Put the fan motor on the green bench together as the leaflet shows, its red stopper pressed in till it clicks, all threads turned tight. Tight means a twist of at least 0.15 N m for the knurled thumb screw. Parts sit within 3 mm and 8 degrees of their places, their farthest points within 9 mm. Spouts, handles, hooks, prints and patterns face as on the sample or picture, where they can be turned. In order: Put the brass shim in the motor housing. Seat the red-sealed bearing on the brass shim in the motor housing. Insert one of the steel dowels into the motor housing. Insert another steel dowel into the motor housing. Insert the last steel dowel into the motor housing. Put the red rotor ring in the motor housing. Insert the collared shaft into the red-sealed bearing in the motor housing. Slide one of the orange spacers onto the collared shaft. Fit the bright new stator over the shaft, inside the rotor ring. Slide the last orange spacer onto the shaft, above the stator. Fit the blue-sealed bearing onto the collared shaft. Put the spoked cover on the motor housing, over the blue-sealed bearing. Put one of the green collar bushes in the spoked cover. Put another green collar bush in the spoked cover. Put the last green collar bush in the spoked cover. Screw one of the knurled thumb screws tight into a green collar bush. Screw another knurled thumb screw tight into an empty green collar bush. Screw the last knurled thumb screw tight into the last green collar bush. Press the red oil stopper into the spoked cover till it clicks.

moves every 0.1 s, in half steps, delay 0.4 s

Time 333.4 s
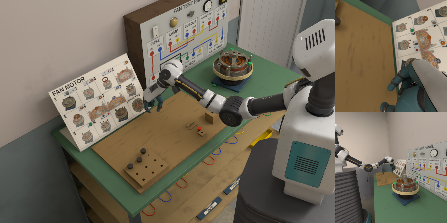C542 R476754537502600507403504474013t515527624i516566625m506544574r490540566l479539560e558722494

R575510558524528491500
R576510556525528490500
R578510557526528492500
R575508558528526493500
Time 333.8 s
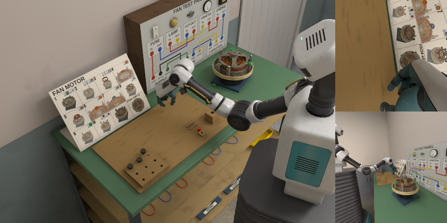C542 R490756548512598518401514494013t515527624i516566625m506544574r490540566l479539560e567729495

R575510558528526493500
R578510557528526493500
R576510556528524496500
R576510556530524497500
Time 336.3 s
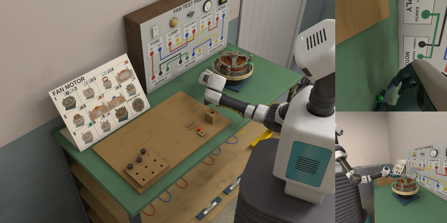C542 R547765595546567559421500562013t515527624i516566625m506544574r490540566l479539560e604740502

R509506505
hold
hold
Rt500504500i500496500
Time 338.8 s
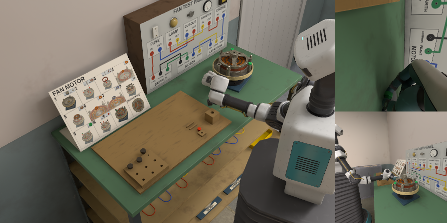C542 R551770600546567559421500562001t515535624i516557625m506544567r491541559l479540554e606739504

R485474479
R481466474
R477464469497500501500
R474466465496496500500
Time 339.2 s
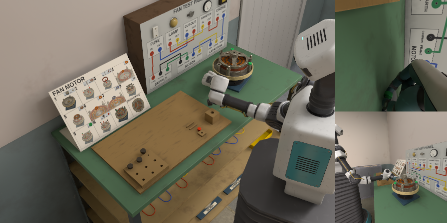C542 R551770600546567559421500562001t515535624i516557625m506544567r490541559l479540554e606739503

R471472463488490500500
R467478461479482499500
R464482459474476500500
R463484456471472501500t500505499i501496499
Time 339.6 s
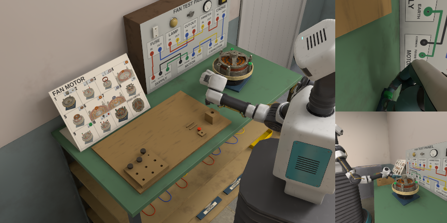C542 R547765596546567558421500562001t516535624i516557625m506544567r490541559l479540554e604740502

R463486456471470501500t500506499i501495499
R463488456473470502500t500505499i501496499
R464488459474470505500t500505498i500494498m500500499r500501499
R464488459474468505500t501506498i501493498r500501498l500501499
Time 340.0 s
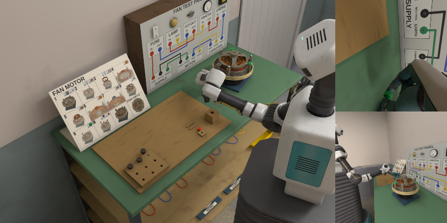C542 R540761588539574554415507552001t516535624i516557625m506544567r490541559l479540554e602740502

R465486457476468504500t501507497i501492497m500501498
R465488457478468505500t501509497i502491497m500501498r500501498l500501498
R464488459479466508500t500507498i501492498m500500498r500501498
R464490459479466508500t501509497i501492497m500500498
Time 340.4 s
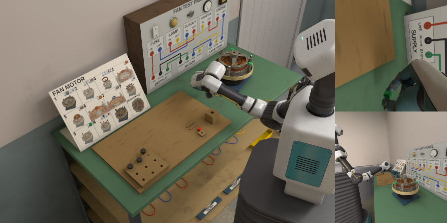C542 R532760579528584546406514531001t515535624i516558625m506544566r490542559l479540554e601738504

R466492460480466509500i501490496
R469494462480466509500t501508498i501492497
R477506469483466508500t501509498i501491497
R485520479485466509500t501510497
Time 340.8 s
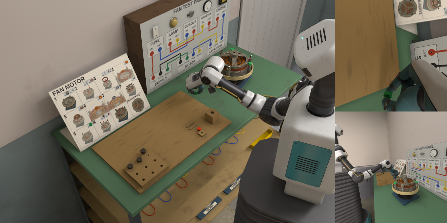C542 R524759570515592537401514505001t515535624i516557625m506545564r490543557l478542552e600735508

R493530489488470512500t501506498i501494498
R499530497492478509500t501505498i501495498m500500501
R503526499494486506500t501503499i501496499r500500501l500500501
R501518498t500503499m500499502r500499502
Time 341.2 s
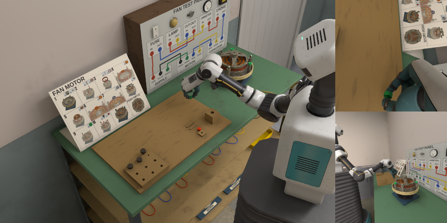C542 R517759563502596527402508480001t515535624i516557625m506545563r490543556l478542551e599733510

R500510496i500496499m500499502l501499502
Rm500499502r500499502
hold
R501498498
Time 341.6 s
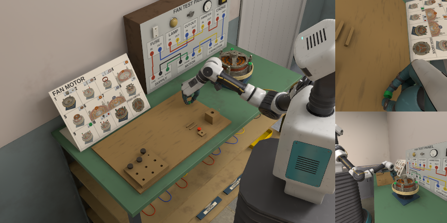C542 R516765562493598520407501464001t516535624i516557625m507545563r490543556l478542551e600731513

hold
Ri500497499m500500501
Rt500501500i500499500m500500501
Rt500499500i500501500m500500499
Rt500497500i500503500m500500499
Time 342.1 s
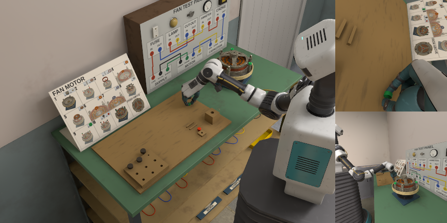C542 R516767561492598519407500463001t515535624i516557625m507544566r490542559l479541553e600732512

Rt500495500i499506500
hold
Rt500498500
Ri499504501
Rt500501500
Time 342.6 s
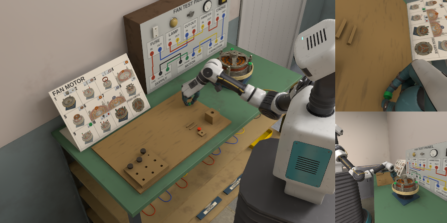C542 R516767562492598519407500463004t515532624i516558625m507544566r490542559l479541553e600732512

hold
R499496497t500497500i499508500m500500502r500500501l500500501
R499486497i499509500r500500502l500498502
R499474497i500509500m500500502l501498503
R499466497501506498500t500498500i500501500m500500502r500500502l501498503
R499468497500514496500i500498500m500500502r500500502l500500502
R496478495500524493500i500497500m500500506r500500502l500500502
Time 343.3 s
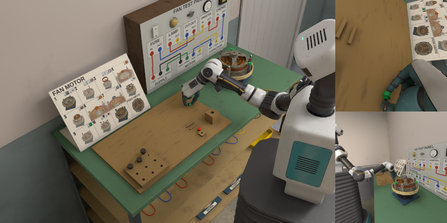C542 R516767561492598519407500463009t515530624i515564625m507544566r490542559l479541554e600732512

R493488496502532489500i500498500r500500502
R491496495505538489500m499499503r500500502l500500502
R491496495505538489500m499500501
R491496495506538490500r500499501l500501501
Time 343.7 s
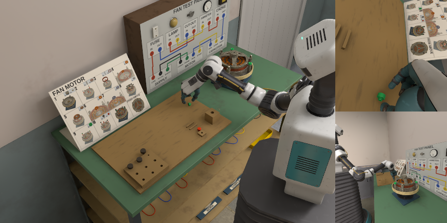C542 R516762561494598520406501467016t515526624i515570625m507544569r490541562l479538557e600731513

R491498495507536488500r500499501
R491498495507536488500
R491498495509536489500
R491498495512536488500r500500501
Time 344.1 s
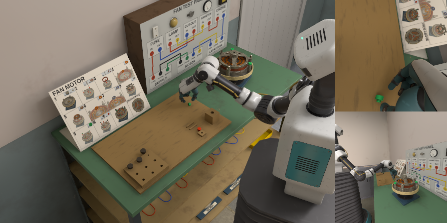C542 R515761561507598521401509491015t515526624i515569625m506543573r490541565l479538559e594734507

R493498496512536488500
R493496496513536490500
R493496496515536491500
R493498493516534489500
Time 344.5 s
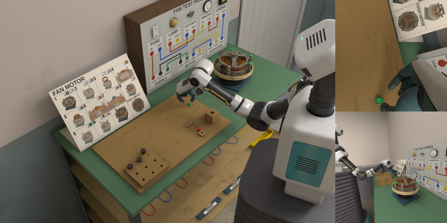C542 R514761561520595522403516517015t515526624i515569625m506543574r490540565l479539559e585736500

R491498495516534489500
R493498496518534490500
R493498496519534488500
R493498496521532489500
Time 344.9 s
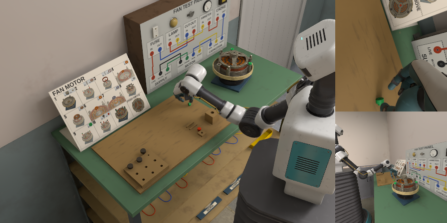C542 R512762560532592524412520543015t515526624i515569625m506543574r490540566l479539560e576737493

R491498495521532489500
R493498496522530490500
R493498496522530490500
R493500496524530491500
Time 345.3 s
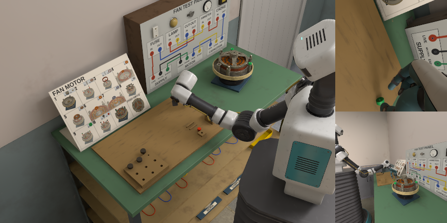C542 R511762560545586525427520565015t515526624i515569625m506543574r490540566l479539560e568735487

R493498496525528490500
R494498494524524491500
R494496494520520494500
R498496496512512496500
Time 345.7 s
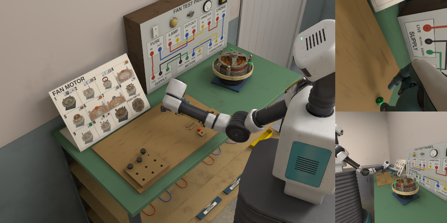C542 R510762559555579526442514580015t515526624i515569625m506543574r490540566l479539560e561732483

hold
R501496498
R501496498500500500500
hold
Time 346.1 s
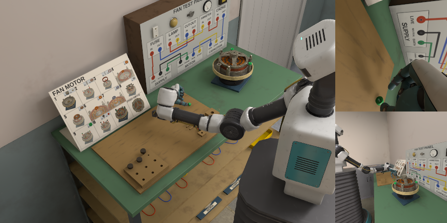C542 R509762559565571527460501592015t515526624i515569625m506543574r490540566l479539560e555727482

hold
R512506500
R522514502
R528520503
R526518504502502501500
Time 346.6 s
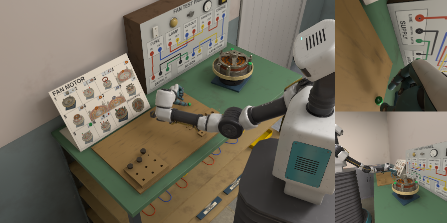C542 R509762559567569527462500593015t515526624i515569625m506543574r490540566l479539560e554726482

R523516505
R518512504
hold
R504500498
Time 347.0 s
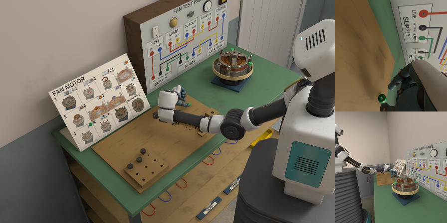C542 R512764560567569527462500592015t515526624i515569625m506543574r490540566l479539560e557728482

hold
Rt500503501i500495500
hold
Rt500504500i500494500
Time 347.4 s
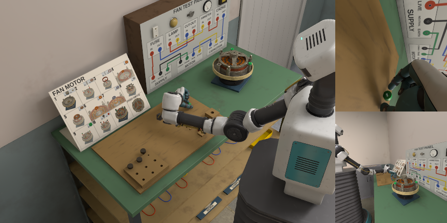C542 R515768561567570527463499593015t515526624i515569625m506543574r490540566l479539560e560731483

Rt501506500i501494500
Ri501494500
Rt501505500i501493500
Rt500505500i501493500
Rt501504499i501494498
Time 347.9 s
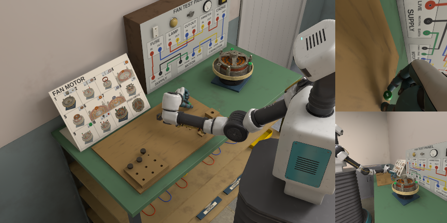C542 R515768561567569527463499593010t514528625i515564626m506543574r490540566l479539560e560731483

Rt501509497i502490496m500500498r500500498l500500498
Rt502515495i503485494m501500497r500500497
Rl501500497
Rt501515495i502484494m500500497r500500497
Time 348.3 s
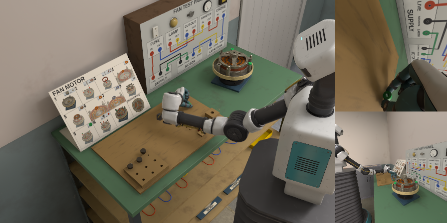C542 R515767561567569527463499593004t515533625i515560627m506543574r490540566l479539560e560731483

Rm500500497r500500497l501501498
Rm500500497l501500498
Rt502513496i503485495m500500497r500500497l500500498
R502498497499500502500t502515495i503484494m500500497l500500498
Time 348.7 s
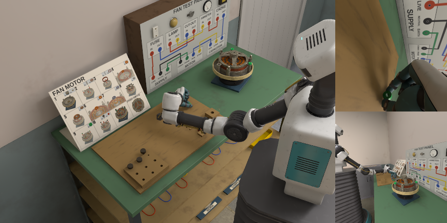C542 R515767561567569527463499593003t515534624i516559626m507543571r490540564l479539557e560731483

R504496498496500510500m500500497r499500497l500500498
R504494498491500518500m500500497l500501498
R506492499489500526500r500501498
R506492499488500530500
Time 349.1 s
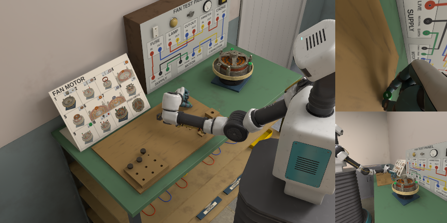C542 R515768561567569527463499593003t515534624i516559626m507544568r491540561l479540555e560731483

R507492500487500532500t502513496i502486495m500501498l500501499
R507492500487498532500t502511497i502488496r499501499
R507492500487500532500t501510497i501489497l500501499
R506494501488500530500t501507498i501492498m500500501r499502499
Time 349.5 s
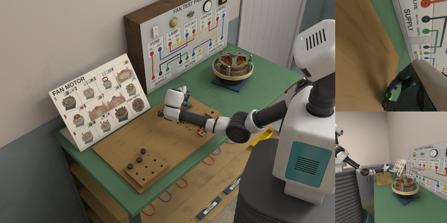C542 R516767561558578524463500593003t515534624i516559626m507544564r490540558l479541552e563733483

R504496500487500532500r500501500l500500501
R507496500487500532500m500500502r500500501
R506498499489500529500
R506498499491500523500t501509497i502490497
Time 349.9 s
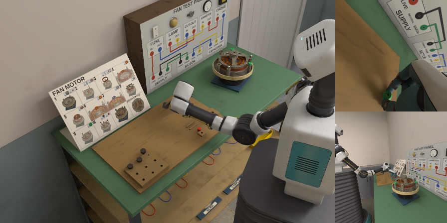C542 R516767561542589517462500593003t515533625i516559626m507545563r490541557l478542551e570737484

R503498499493500515500t501509498i502491497
Rt500507498i501493498
Rt500502499i500498499
Rt500499500i499502500
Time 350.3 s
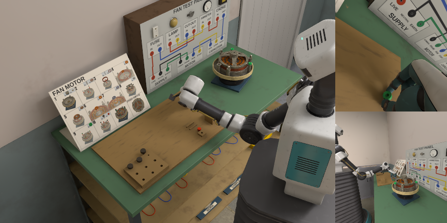C542 R516767561519598508463500593004t515533625i516559626m507545564r490542557l478542552e578740487

Rt500497500i499504500
Rt500496500i499506500
Rt500493500i499510500m500500502r500499504l500500501
Ri499510500m500499507l501498505
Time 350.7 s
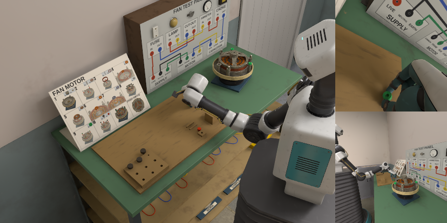C542 R516767561512599505462500593005t515532625i516559626m507545564r490542557l478542552e581741489

Rl500499504
Ri500504500m499501504r500500502
Rt501499500m499500502r500500502l500500502
R500498496501500498500t501504499i501498499m500500503r500499504l501499503
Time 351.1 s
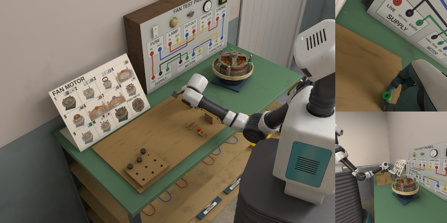C542 R516767561513599505462500593011t515528625i515564625m507545565r490542558l478542552e581741489

R498498496506500490500t501509499i501493499m500499501r500499502l501499501
R496498495510500480500t501511498i501491499m500500497r500501497l501500498
R495498497512500470500t501510498i501492499m500500497r500500497
R495498497514500466500t501507498i501493498m500500497r500500497l501501498
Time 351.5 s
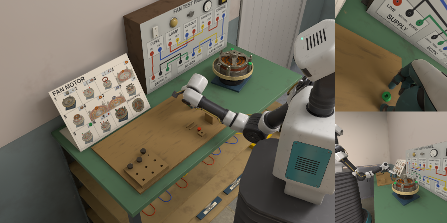C542 R516767561513599505463500593018t515525624i515571625m506544571r490541562l478540557e581741489

R494498494514500466500t500501500i500498500m500500497r500500497l501501498
R494498494514500466500t499496501i499504501m500500497l500500498
R496498495515500464500r500501499
R496500495515500464500t500495501i499502501m500500501r500500502l500499501
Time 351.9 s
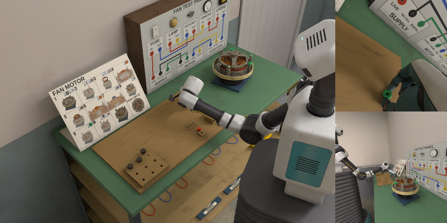C542 R516767561522597509463500593005t515533623i516563624m506544571r490541562l479540557e575739486

R496502495515500464500t500495501i499502501m500500503r500500503l500499502
R496500495514500466500
R496500495513500468500m500500502r500500502l500500502
R498500496511500474500m500500502r500500502
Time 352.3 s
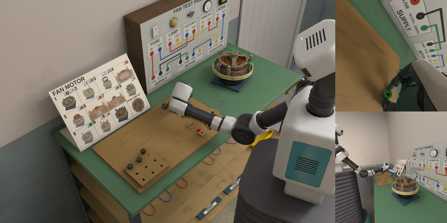C542 R516767561547586519463500593007t515532623i516565625m506544567r490541559l478540554e567736483

R498500496507500485500m500500502r500500502l501500502
Rm500500502r500500502
Rm500500502r500500502l500500502
R501496498500500500500m500500502
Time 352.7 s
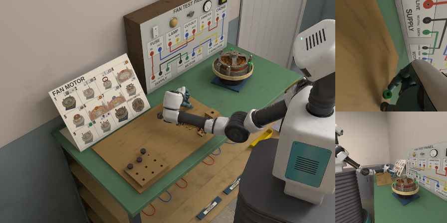C542 R516767561566570527463500593013t515527624i515567626m506543570r490541562l478539556e560731482

Rm500500502l500500501
hold
hold
R501496498
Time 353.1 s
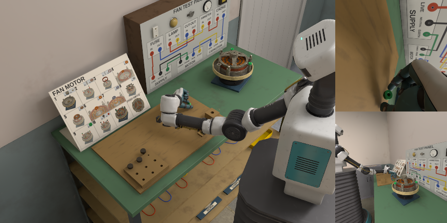C542 R515768561571564529463499593013t515527624i515567626m507543572r490541565l478539559e558729482

Rt500505500i501493500
hold
R499496497t500505500i501493500
Rt500505500i501493500
Rt500502500
R501496498t500505498i500493497
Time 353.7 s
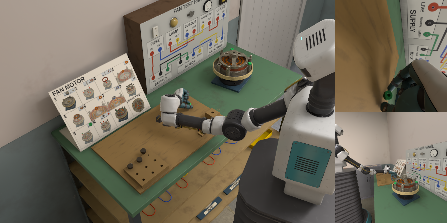C542 R515768561571564529463500593009t515529625i515564626m507543574r490541566l478539559e558729483

Rt501511496i501488495m500500497r500500497l501500498
Rt502516495i502486494
Rm500500497r500500497l501500497
Rt501510497i501491497m500500497r500500497
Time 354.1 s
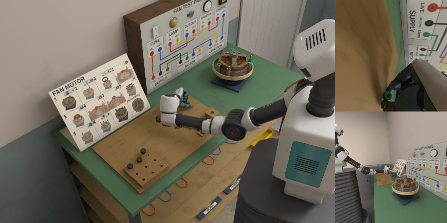C542 R515767561571564529463499593005t515532625i516559627m507543574r490541566l478539559e558729483

Rt501506498i501495498m500500497l500500498
Rm500500497r500500497l500500498
Rm500500497l500500498
R502494497m500500497r500501498l500501498
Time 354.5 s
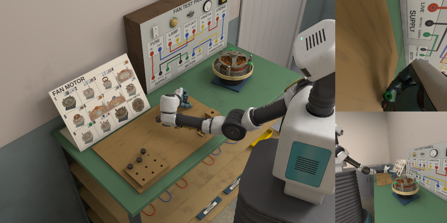C542 R515768561571564529463500593003t515532624i516558625m507543571r490541562l479539557e558729483

R502484497
R504470500499500502500
R517452515496500510500
R536442534495502520500
R552438549493504531500
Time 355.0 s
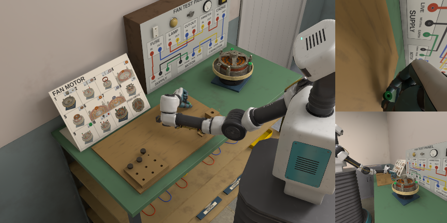C542 R515767561571564529463500593004t515532624i516559625m507544566r490541559l479540554e558729483

R562442557492504535500t501507498i501493498m500501500r499501499l500501499
R564442560491504537500t501509498i501492498m500501499
R564444560491506537500t501510497i502490497m500501498r500501498l500501499
R562444559490506536500t501511497i502488496l500500499
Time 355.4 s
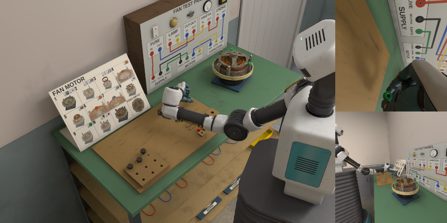C542 R518760564566570527463499593004t515532624i516559625m507544565r490541559l479540553e561731485

R564442560490506536500t501509498i502490497l500500499
R564444560490506536500t500505499i500494498
R564444560489506538500
R564446560489506538500t501506498m500500501r500500501l501500501
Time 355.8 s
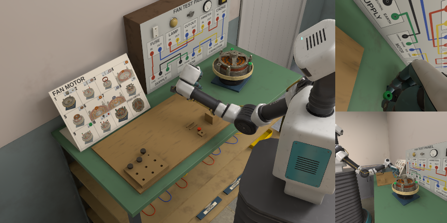C542 R530750576547586520467496594004t515533624i516559626m507545564r490542557l478541552e574734496

R565448559489506538500t501507498i501493498
R563454558490506536500i501494498
R557464552489504533500t501508498i501492498
R539486536491502523500t501509497i501491497m500500499r499500499l500500499
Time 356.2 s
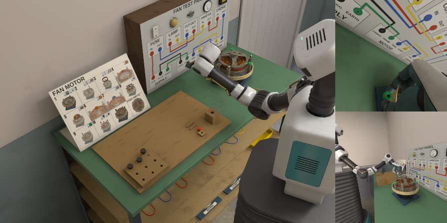C542 R540741588528595513471496596005t515532624i516559626m507545564r490542557l478541551e592729513

R520504517494502513500t501511497i502489497
R505510503t501509498i502491497r500501499
Rt501506499i501494498
Rm500500501
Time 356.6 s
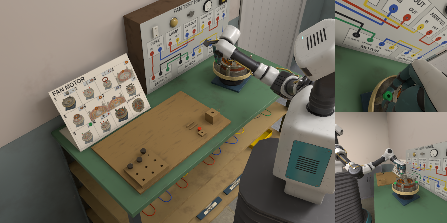C542 R553731601501600503476497597004t515532624i516559626m507545564r490542558l479541552e616715527

Rr500499501l500500501
hold
R501502498
R499510497498500499500
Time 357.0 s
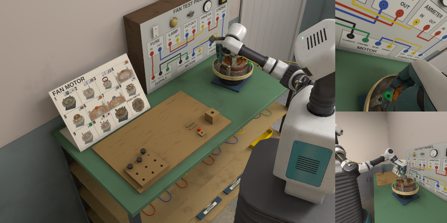C542 R556733604495600501477498597004t515532624i516559626m507545563r490543557l478541551e622711529

R498516496497500498500
R495516497498500496500
R497514498498500496500
R499510497
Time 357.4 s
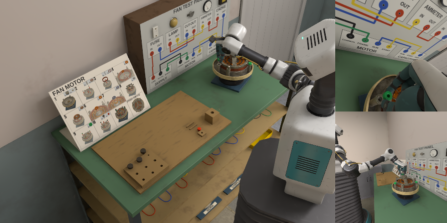C542 R556733604495600501477498597005t515532624i516559626m507545564r490542557l478541552e622711529

R502508497
R502506497
R502506497
R500508496t500508498i501493498
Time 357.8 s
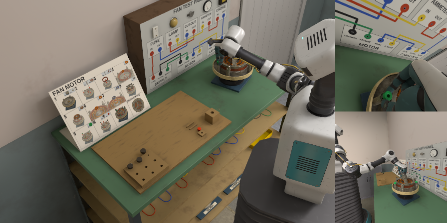C542 R555737604497600499477501597005t515532624i516559626m507545564r490542558l478541552e619713528

R500508496t500509497i501491497r500501499l501500499
Rt500511497i501489497m500500499
Rt501511496i502488496
Rt501512496i503486495
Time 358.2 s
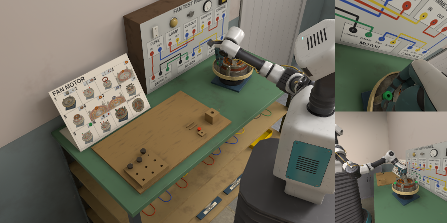C542 R555738604497600499477501597004t516532624i516559625m507545564r490542558l478541552e619714527

Rt501513496i503485495r499500499
Rt501515495i503484494
R499502497t501516495m499500499
R499498497t501512497i501487496m500500499
